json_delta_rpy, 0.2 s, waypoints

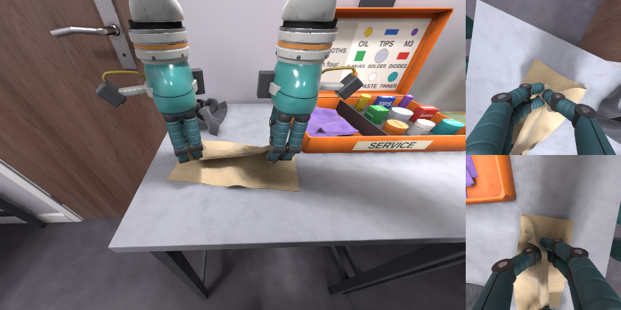R 407 -79 43, 1 0 -100, -100 0 -1, 0, tips 0 -8 146, 12 3 147, -12 5 148. L 409 81 42, 0 0 -100, 93 37 0, 0, tips 0 7 144, 12 -7 144, -12 -5 142. Base. Head 0 42. Camera 192 0 228, 74 0 -67, 0 -100 0

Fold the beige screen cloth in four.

{"right": {"position": {"x": 14.0, "y": -0.2, "z": 8.9}, "rotation": {"roll": -0.1, "pitch": 0.1, "yaw": 0.0}, "thumb": {"thumb_x": 0.0, "thumb_y": 22.9, "thumb_z": -12.6}, "index": {"index_x": 0.0, "index_y": -18.0, "index_z": -9.6}, "middle": {"middle_x": 0.0, "middle_y": -19.3, "middle_z": -9.9}}, "left": {"position": {"x": 18.0, "y": 0.0, "z": 9.3}, "rotation": {"roll": 0.0, "pitch": 0.1, "yaw": 0.0}, "thumb": {"thumb_x": 0.0, "thumb_y": -5.8, "thumb_z": -2.3}, "index": {"index_x": 0.0, "index_y": 5.3, "index_z": -1.6}, "middle": {"middle_x": 0.0, "middle_y": 7.1, "middle_z": -3.4}}, "base": {"forward": 0.0, "left": -0.1, "turn_left": 0.0}, "head": {"pan": -0.1, "tilt": 0.0}}
